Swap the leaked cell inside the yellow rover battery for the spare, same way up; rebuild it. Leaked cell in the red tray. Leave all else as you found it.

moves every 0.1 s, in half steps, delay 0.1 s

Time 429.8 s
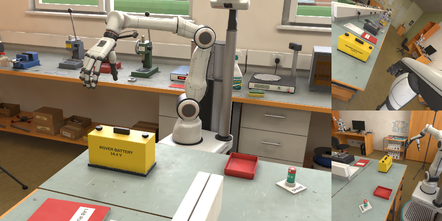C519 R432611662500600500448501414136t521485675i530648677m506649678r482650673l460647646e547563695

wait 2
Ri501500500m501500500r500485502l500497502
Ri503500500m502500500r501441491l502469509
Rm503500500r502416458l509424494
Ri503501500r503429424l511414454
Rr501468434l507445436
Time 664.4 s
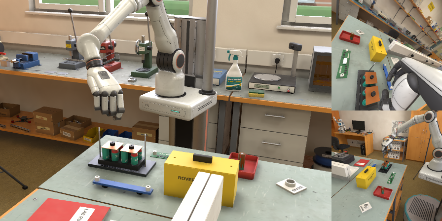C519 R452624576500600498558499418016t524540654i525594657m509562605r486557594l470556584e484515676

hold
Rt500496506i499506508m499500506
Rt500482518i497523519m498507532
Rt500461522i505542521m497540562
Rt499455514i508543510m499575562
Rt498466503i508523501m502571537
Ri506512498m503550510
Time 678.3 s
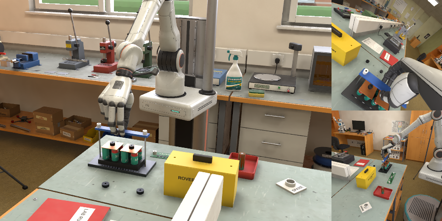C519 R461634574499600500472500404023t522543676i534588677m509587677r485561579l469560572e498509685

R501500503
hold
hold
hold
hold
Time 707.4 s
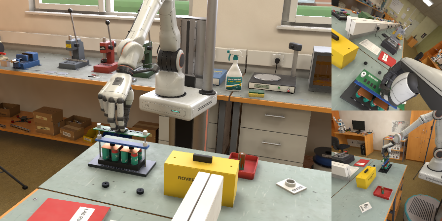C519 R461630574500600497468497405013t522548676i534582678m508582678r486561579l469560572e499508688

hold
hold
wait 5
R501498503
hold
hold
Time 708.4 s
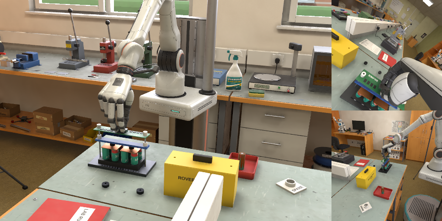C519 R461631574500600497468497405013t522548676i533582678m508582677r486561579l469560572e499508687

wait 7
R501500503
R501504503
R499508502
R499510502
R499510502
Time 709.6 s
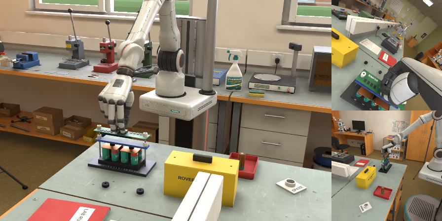C519 R461633574500600497468497405013t522548676i533582678m508582677r486561579l469560572e499509686

R501508503
R501508503
R501508503
R499508502
R499508502
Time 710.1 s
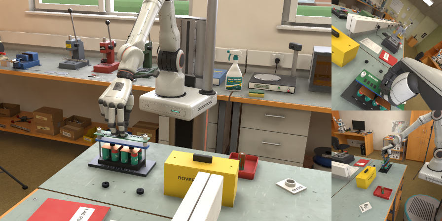C519 R462636574500600497468497405013t522548676i533582678m508582677r486561579l469560572e498509685

R498508503
R498508503m500495498
R501506503
hold
R499498502
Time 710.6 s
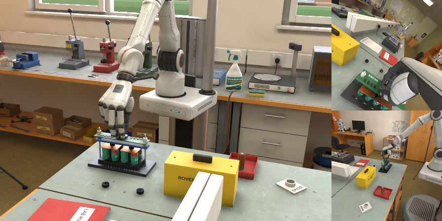C519 R461637574500600497468497405013t522548676i533582678m509582677r486561579l469560572e498510684

hold
hold
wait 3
Rt500507498i499496499m500497499
Rt500501500i500499500m500499500
Rt500499500i500501500m500501500
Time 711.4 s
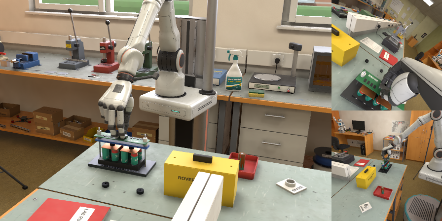C519 R461637574500600497468497405015t522547677i534583678m509583678r486561579l469560572e498510684

Rt500499500i500502500m500502500
R501500503t500498500i500502500m500502500
Rt500497500i500503500m500503500
Rt500495500i500504500m500504500
hold
Ri500503500r500499502l500499502
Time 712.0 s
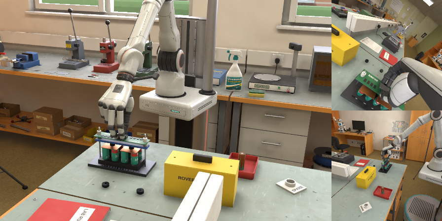C519 R461637574500600497468497405025t522542677i534588678m509588678r486561579l469560572e498510684

Rt500501500m500502500r500496505
R499496502t500502500r500497508l501497507
R499492502r500499506l502496506
R501486503r500500504l501498507
R501482503r500500503l500500504
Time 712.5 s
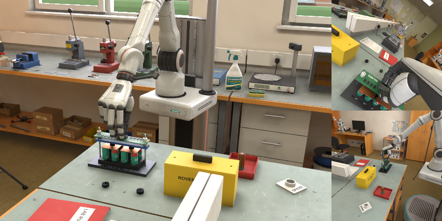C519 R461636574500600497468497405025t522543677i534589678m509590678r486558588l470555580e498509685

R501478503r500500503l500501504
R499472502r500500503
R499474502r500500503l501500502
R499486502r500500503l501499501
Rl501499501
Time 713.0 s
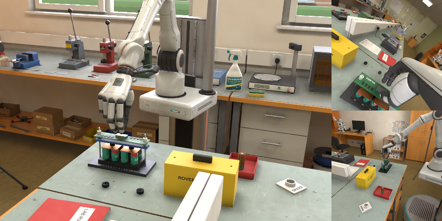C519 R461631574499600497468497405025t522543677i534589678m509590678r486557593l470556584e499508687

hold
hold
R504484500
R512468495
R532468482
R554480467
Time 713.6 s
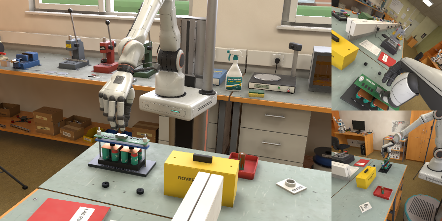C519 R463627572500600497468497405025t522543677i534589678m509590678r486557594l470555585e501508689

R577490453
R591494445501500498500
R597494439501498498500
R597494439
R597494439
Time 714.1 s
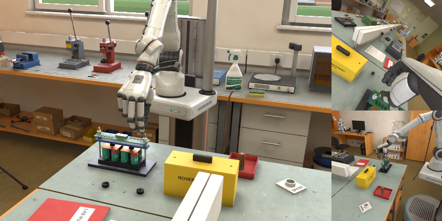C519 R486625558499600499469498405025t522543677i534589678m509590678r486557594l470555585e505510680

R597494442500500500500
R597494442501500498500
R597494439
R590494442
R584494448498498499500
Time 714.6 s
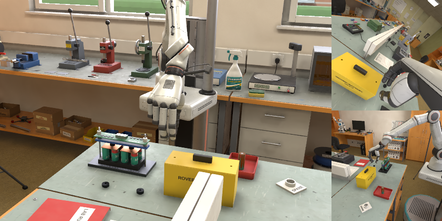C519 R512624540499600500468500405025t522543677i534589678m509590678r486557594l470555585e512517666

R576492454
R566494460
R553496469
R540498475
R525502485
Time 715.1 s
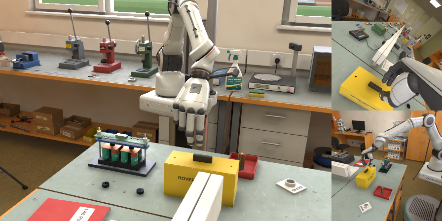C519 R530623528499600500469500405025t522543677i534589678m509590678r486557594l470555585e519523657

R513506494
R504508500501500498500
R501506503
hold
hold
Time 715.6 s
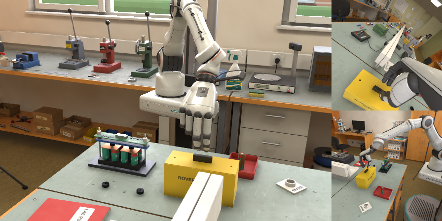C519 R533625527500600501469501405025t522543677i534589678m509590678r486557594l470555585e520525655

hold
hold
hold
R498516503497498501500
R495532504497496501500
R495540504500496500500
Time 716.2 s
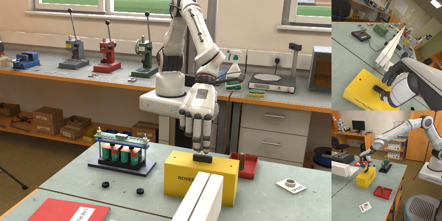C519 R533629527500600500470500405025t522543677i534589678m509590678r486557594l470555585e520525655

R499534502
R501526503
R498516503
R498508503
R499504502
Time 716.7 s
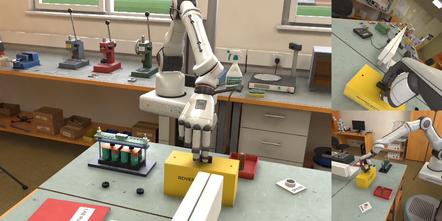C519 R533636527500600500471500404025t522543677i534589678m509590678r486557594l470555585e520527653

hold
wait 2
Rt500505500i500494500m500495500
hold
Rt500505500i500494500m500495500
Rt499505500i500494500m500495500
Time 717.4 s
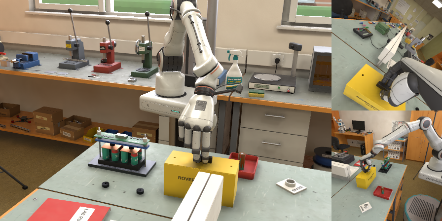C519 R533636527500600500471500404016t522547677i534584678m509585678r486557594l470555585e520527652

Ri500494500m500495500
Rt500505500i500499499m500495500
R500500504t500504498i499496498m500499499
Rt501512496i498493497m500496497r500500497l500501497
Rt502519494i498489497m499492496r500500496l501500496
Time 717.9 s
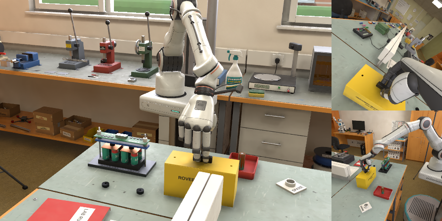C519 R533636527500600500471500404011t521550677i534582678m509582678r486557594l470555585e520527652

Rt502520493i498488496m499491496r500500496l501501496
Rr500500496l501501496
Rr500500496l501501496
R499496502r500501496
R499494502r500501496l500501497
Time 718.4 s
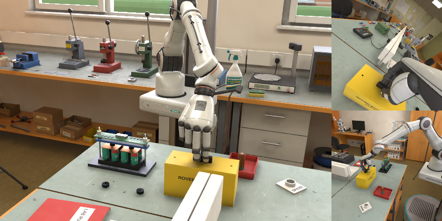C519 R533636527500600500471500404008t521551676i534581678m509581677r486557587l471557578e520527652

R499488502r499501496l500500497
R498480503r499501496l500501497
R501472503
R501468503r500502498l500501498
R499470502
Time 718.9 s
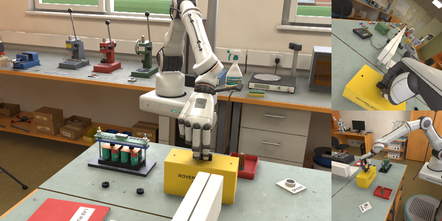C519 R533633527500600500471500404008t521551676i534580678m509581678r486558581l470558574e520526654

hold
R499492502r499502498l500501499
hold
hold
R495484509
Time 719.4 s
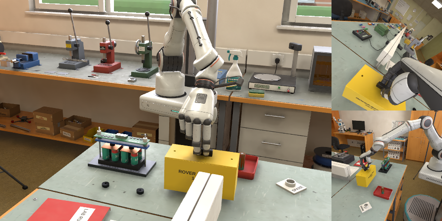C519 R533630527500600500471500404008t521551676i534580678m509581678r485561579l469560572e519526654

R488468512
R480450514
R474436517
R468420523
R463406527
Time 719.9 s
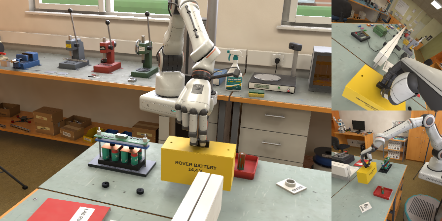C519 R528619530500600499471499404008t521551676i534580678m509581678r485561579l469560572e516520662

R459400529
R456402532502502501500
R444424539
R428452548
R415478557500502500500
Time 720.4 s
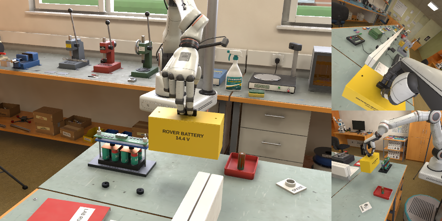C519 R515596538500600499470499405008t521551676i534580678m509581678r485561579l469560572e511512675

R408488561
R406494565502502501500
R406494565
R407494563502502501500
R408494561
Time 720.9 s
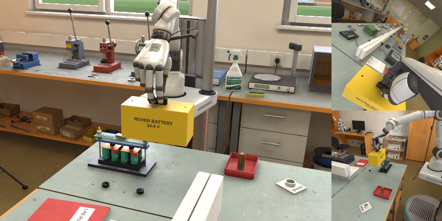C519 R490595555500600499469499405008t521551676i534580678m509581678r485561579l469560572e506507691

R412496557502502501500
R419496554
R429496549502502501500
R437496544500502500500
R449496535499502502500
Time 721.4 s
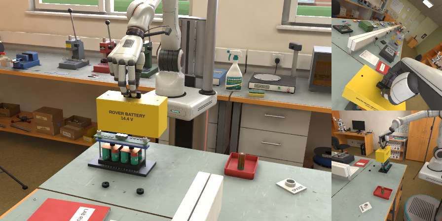C519 R469594569500600499468499405008t521551676i534580678m509581678r485561579l469560572e505506700

R461500526499502502500
R478504517
R489508510
R495508504500500500500
R498504503
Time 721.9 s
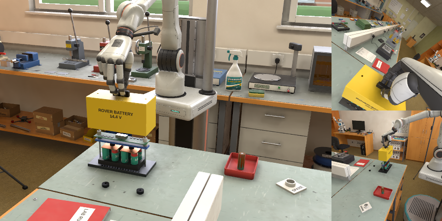C519 R461596574500600498467498406008t521551676i534580678m509581678r485561579l469560572e505506701

R501500503
hold
hold
hold
hold
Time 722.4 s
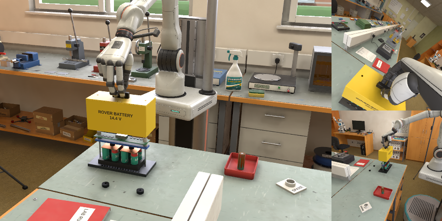C519 R461597574500600498467498406008t521551676i534580678m509581678r485561579l469560572e505506701

hold
hold
R499510502497500501500
R499526502497502501500
R499548502
R501564503
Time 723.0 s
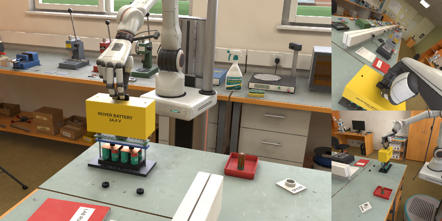C519 R461601574500600497466497406008t521551676i534580678m509581678r485561579l469560572e504506699

R501574503
R500574504
R498566503
R498556503
R499538502
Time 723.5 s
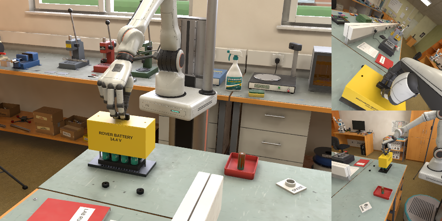C519 R461621574500600497466497406008t521551676i534580678m509581678r485561579l469560572e501507692

R501526503499500502500
R501514503
R501506503
hold
R500498504
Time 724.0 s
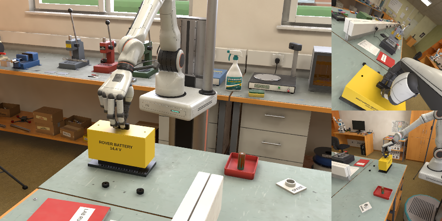C519 R461627574499600497466497406008t521551676i534580678m509581678r485561579l469560572e500508689

hold
hold
hold
hold
hold
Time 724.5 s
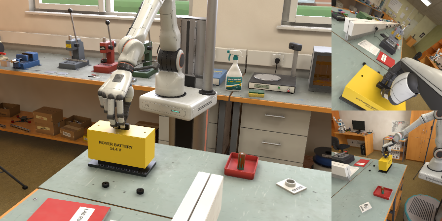C519 R461627574499600497466497406008t521551676i534580678m509581678r485561579l469560572e500508690

hold
R502496501498500499500t504519494m500491496
R502498501
R501502503
R501504503
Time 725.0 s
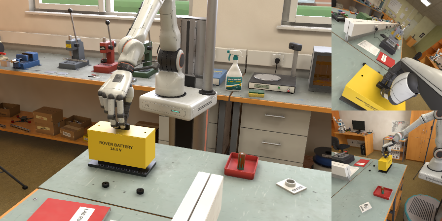C519 R461628574500600496466496406009t522551676i534580678m509581678r485561579l469560572e500508689

R501504503
R499504502
R499504502
R501502503
R501498503
